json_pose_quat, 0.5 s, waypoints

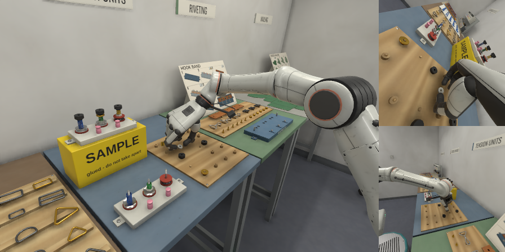R 701 -289 4, 25 -13 -96, 45 89 0, 15, tips 24 41 154, 25 92 156, 9 62 104, -14 57 93, -30 56 84. Camera 369 363 441, 37 -83 -42, -90 -43 5
{"arm": {"position": [0.701, -0.289, 0.004], "rotation": [0.140, 0.230, 0.962, -0.033], "gripper": 0.015, "thumb": [0.024, 0.041, 0.154], "index": [0.025, 0.092, 0.156], "middle": [0.009, 0.062, 0.104], "ring": [-0.014, 0.057, 0.093], "little": [-0.030, 0.056, 0.084]}}

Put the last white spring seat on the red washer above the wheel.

{"arm": {"gripper": 0.007, "thumb": [0.024, 0.046, 0.155], "index": [0.025, 0.086, 0.157], "middle": [0.009, 0.062, 0.105], "ring": [-0.014, 0.057, 0.094], "little": [-0.030, 0.056, 0.085]}}
